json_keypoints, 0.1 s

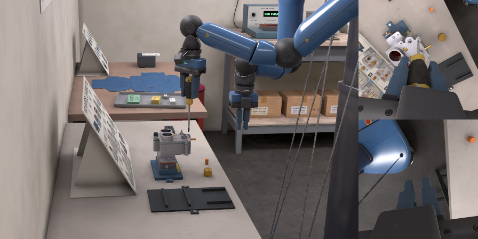R 333 -98 133, 0 -1 -100, 94 -33 0, 14. L 542 -107 269, 0 0 -100, -44 90 0, 31. Base. Camera 1401 1511 746, -43 -85 -30, -89 45 2
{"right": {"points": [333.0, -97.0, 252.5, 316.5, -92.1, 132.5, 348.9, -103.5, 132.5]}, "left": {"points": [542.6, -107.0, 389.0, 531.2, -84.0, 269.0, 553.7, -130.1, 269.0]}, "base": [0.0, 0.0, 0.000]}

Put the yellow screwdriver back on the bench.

{"right": {"points": [332.9, -96.8, 252.8, 316.4, -91.9, 132.8, 348.8, -103.3, 132.8]}, "left": {"points": [542.6, -106.9, 389.7, 538.0, -98.0, 269.7, 546.9, -116.0, 269.7]}}
